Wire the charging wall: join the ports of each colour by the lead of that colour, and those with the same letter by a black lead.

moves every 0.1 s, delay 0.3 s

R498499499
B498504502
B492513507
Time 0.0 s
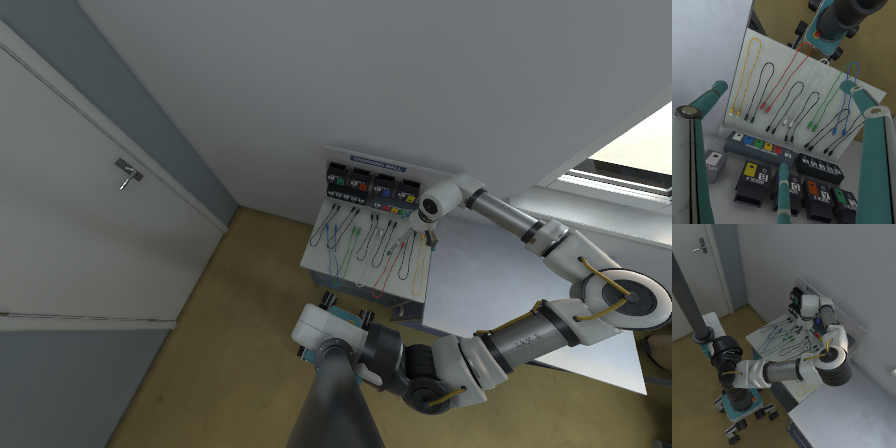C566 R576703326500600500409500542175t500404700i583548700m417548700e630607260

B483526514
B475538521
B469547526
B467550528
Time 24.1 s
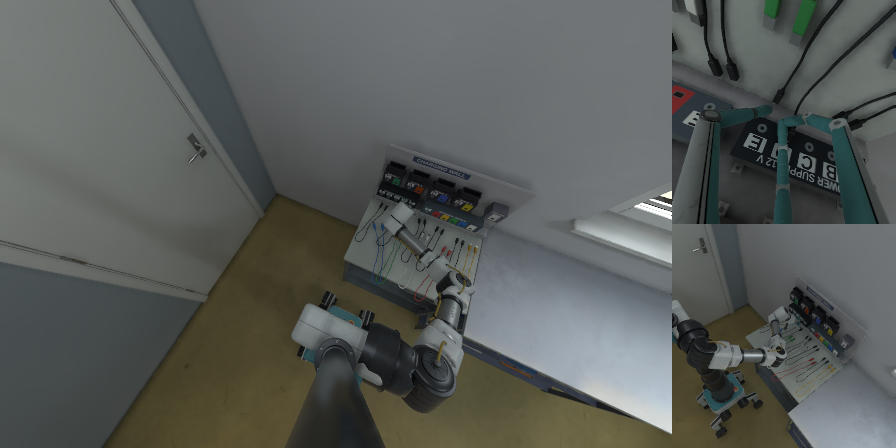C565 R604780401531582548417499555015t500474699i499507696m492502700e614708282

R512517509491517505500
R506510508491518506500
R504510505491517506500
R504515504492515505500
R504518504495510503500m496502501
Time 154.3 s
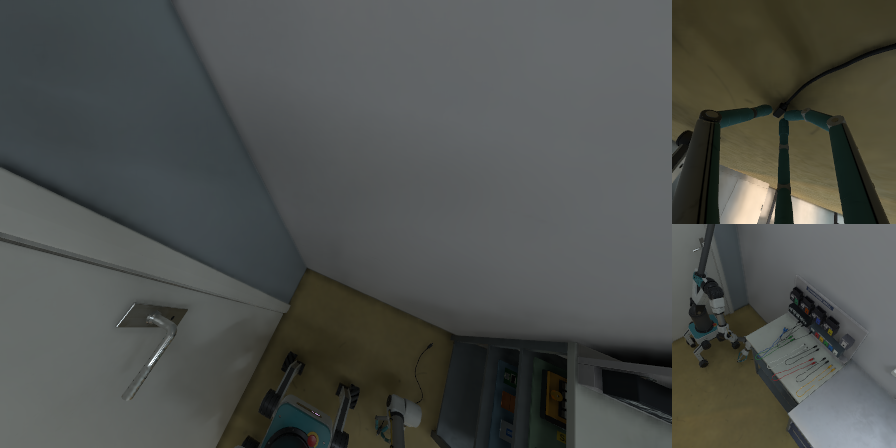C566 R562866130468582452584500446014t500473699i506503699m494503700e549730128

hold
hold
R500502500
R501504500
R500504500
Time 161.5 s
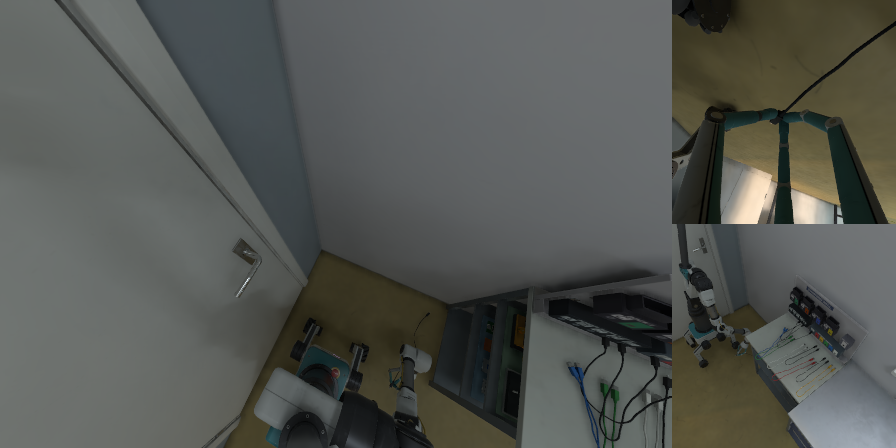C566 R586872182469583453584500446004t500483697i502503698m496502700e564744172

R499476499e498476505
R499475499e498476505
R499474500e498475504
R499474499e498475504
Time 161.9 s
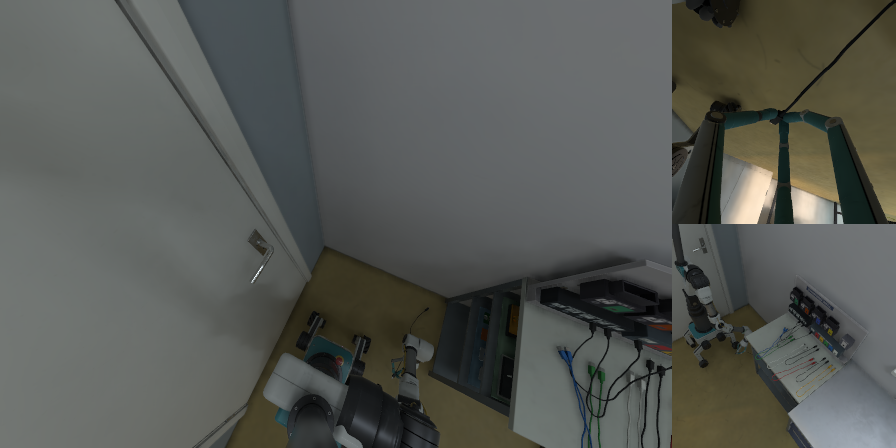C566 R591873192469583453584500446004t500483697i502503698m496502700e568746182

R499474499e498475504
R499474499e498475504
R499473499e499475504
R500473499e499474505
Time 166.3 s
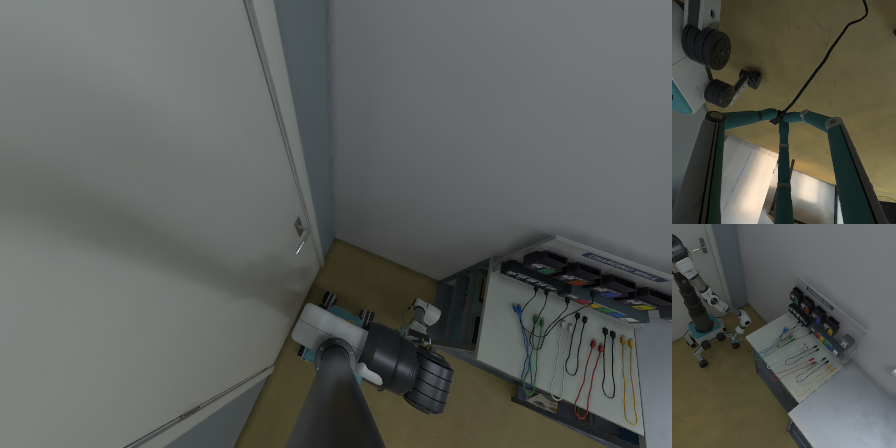C565 R609878231469582452584500446004t500483697i502503698m496502700e582747234

hold
hold
hold
hold
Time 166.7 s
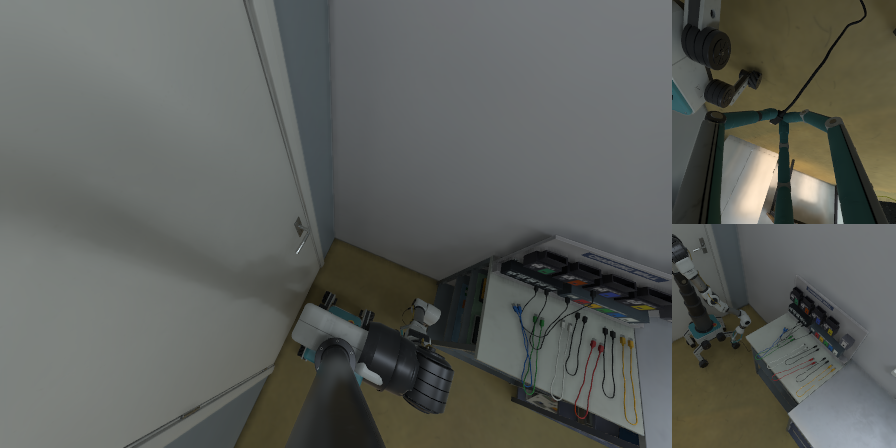C565 R609878231469582452584500446004t500483697i502503698m496502700e582747234

hold
hold
hold
hold
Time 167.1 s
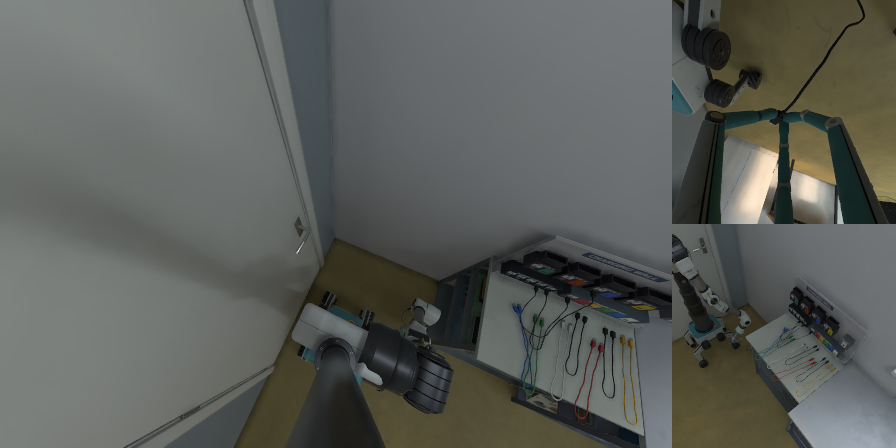C565 R609878231469582452584500446004t500483697i502503698m496502700e582747234

hold
hold
hold
hold
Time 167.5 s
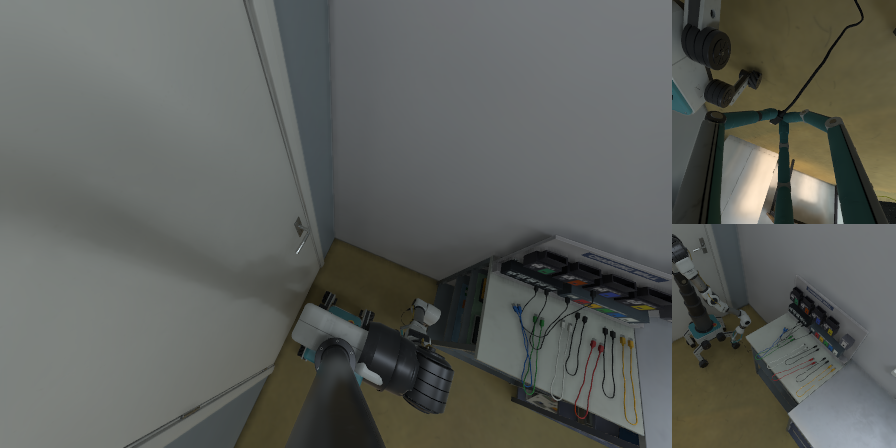C565 R609878231469582452584500446004t500483697i502503698m496502700e582747234

hold
hold
hold
hold
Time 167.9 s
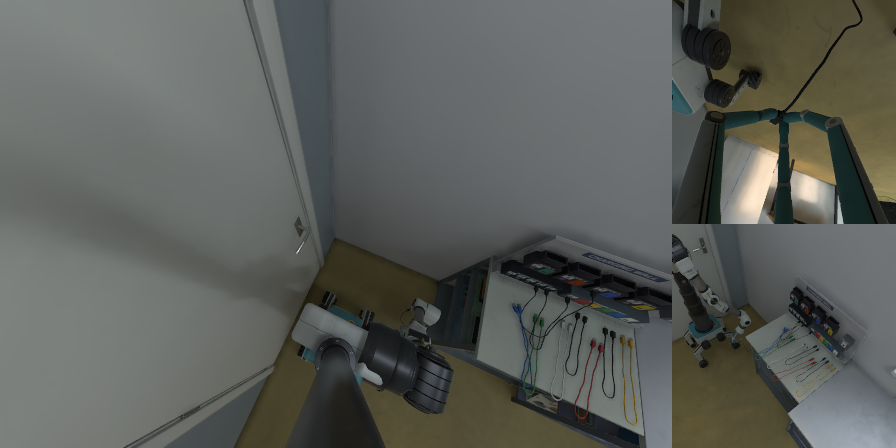C565 R609878231469582452584500446004t500483697i502503698m496502700e582747234

hold
hold
hold
R500493505500496500500
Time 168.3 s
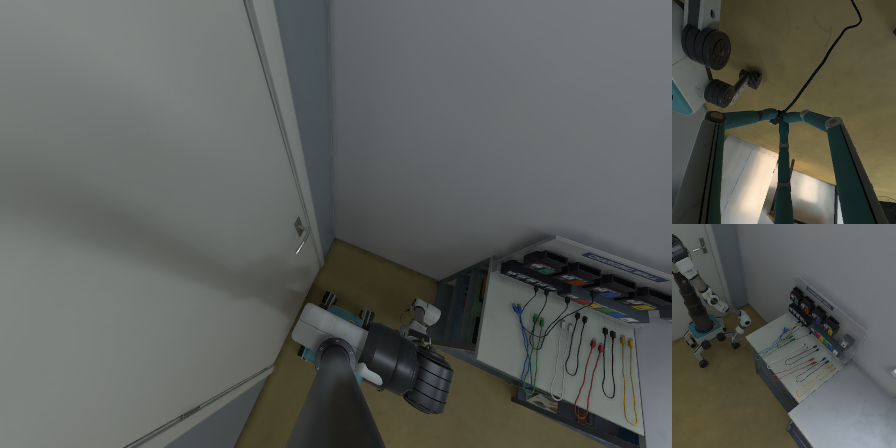C565 R609878231469582452584500446004t500483697i502503698m496502700e582747234

R501487512501492500500
R502481519501487500500
R503476523501484500500
R505472529501481500500
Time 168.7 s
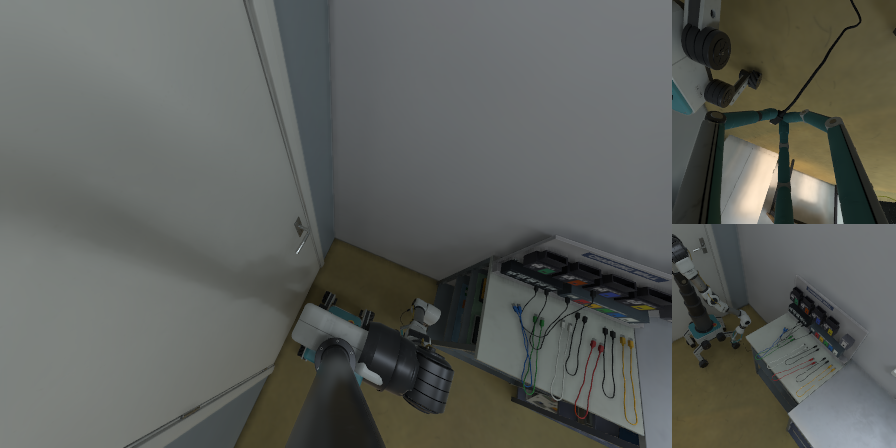C566 R609877231469582452584500446004t500483697i502503698m496502700e582747234

R505469532502479501500
R505467534502477501500
R505467533502476501500
R505466534502476500500
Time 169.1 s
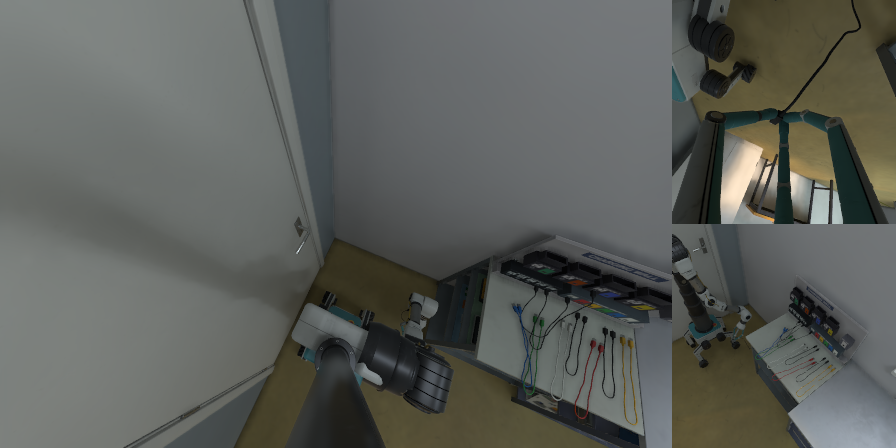C565 R611870239478583448592501462004t500483697i502503698m496502700e578748229

R505466534502477500500
R505467533501477500500t500535485i455473468m549472465
R505467533501477501500t500539482i451470463m553469459e507498498
R505467533501477501500t500543479i447468457m557467453
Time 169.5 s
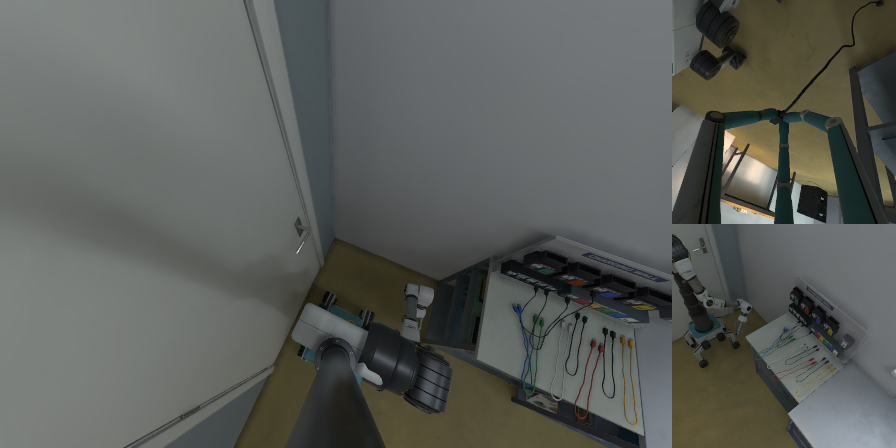C565 R614859250492584446599502489004t500483697i502503698m496502700e576749226

R505466533502477500500
R504467532502477500500
R504467532502476500500t500536484i454471466m551470462
R505467531502476501500t500529488i461475473m544475470
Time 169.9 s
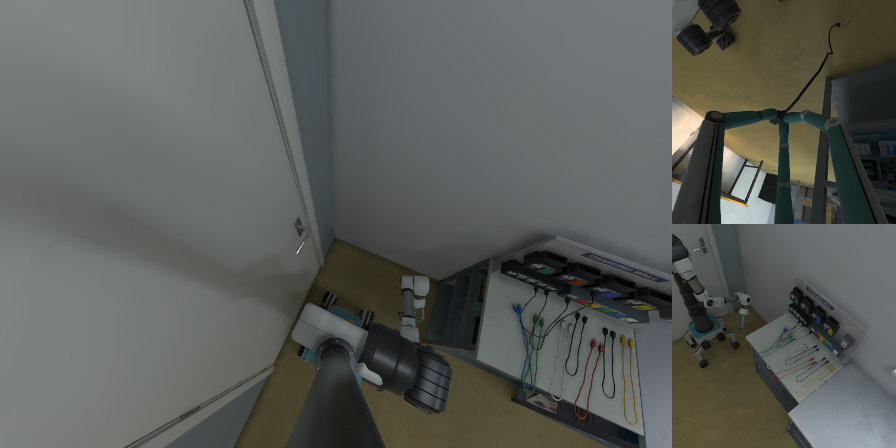C566 R617848262507585448599503517003t500484697i502503698m496502700e577749225

R505466532502477501500t500534485i456473468m549472464
R505466531502477501500t500534486i456473469m548472466
R504467531502477500500t500530488i461476473m544475470
R504467531502477500500
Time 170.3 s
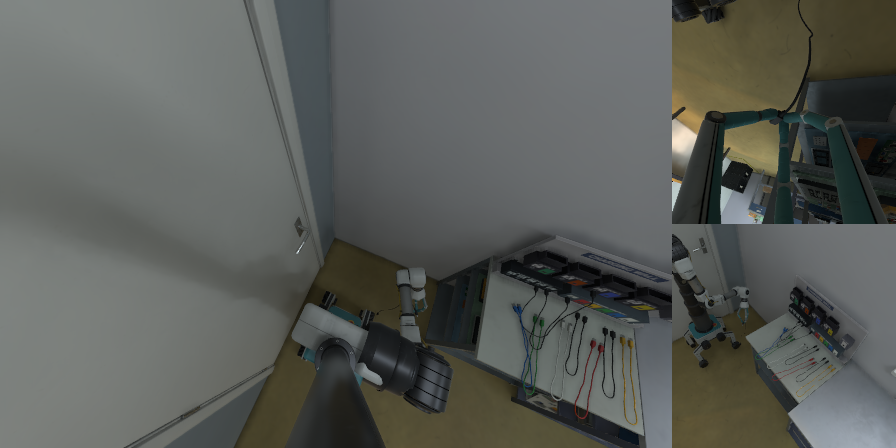C566 R620836275522586455588502547004t500483697i502503698m496502700e581748224

R504467530502477500500
R505468528501478500500e521493501
R504471526501480500500
R504475522501483500500
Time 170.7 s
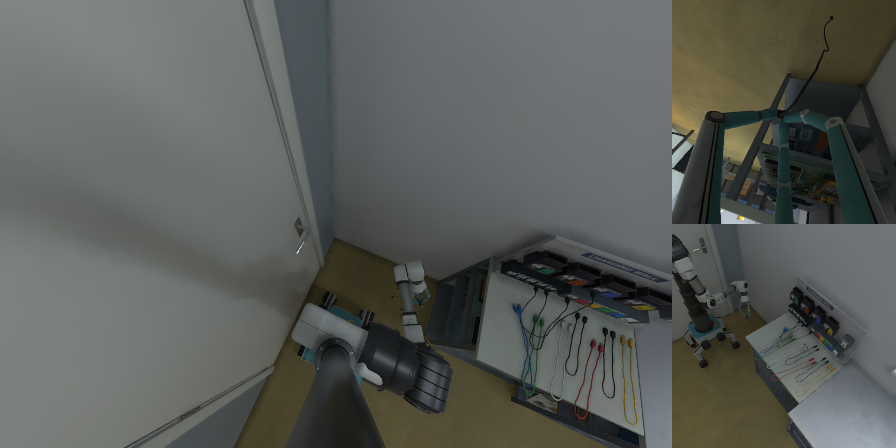C566 R623825286533588464572501569004t500483697i502503698m496502700e585747224

R503480518501487500500
R501487510501492500500
hold
hold
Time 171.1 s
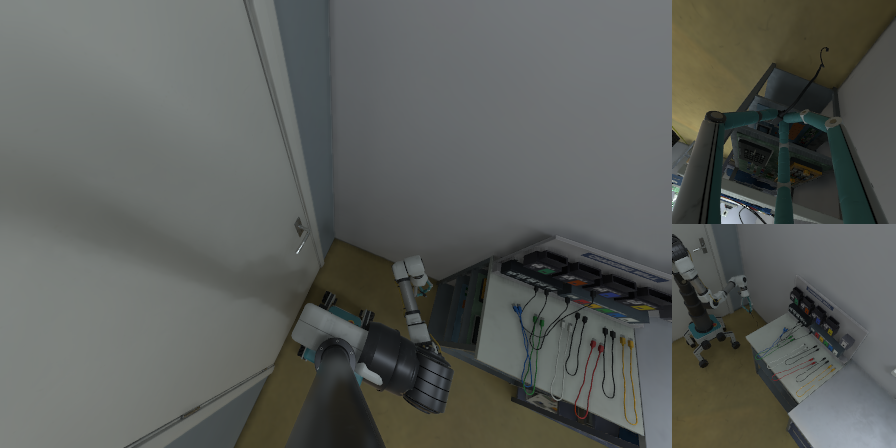C566 R625816295539588473556500583004t500483697i502503698m496502700e590745224

hold
R499499500500500500500
hold
hold
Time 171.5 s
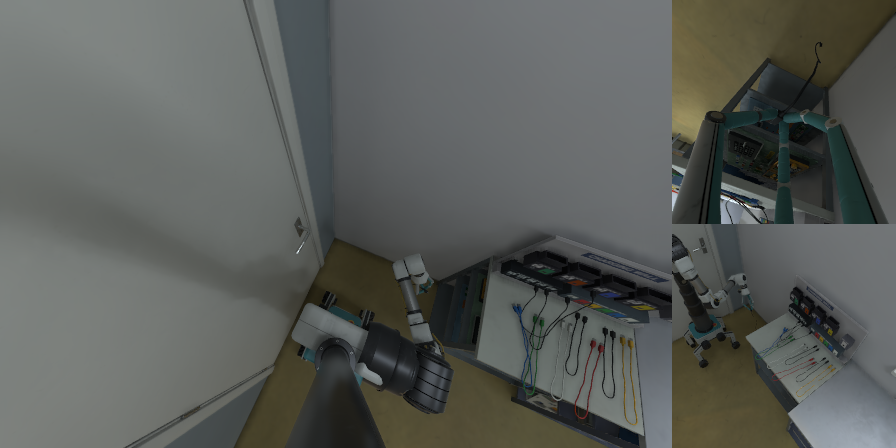C566 R625814298541588477550500587004t500483697i502503698m496502700e592744224

hold
hold
hold
hold
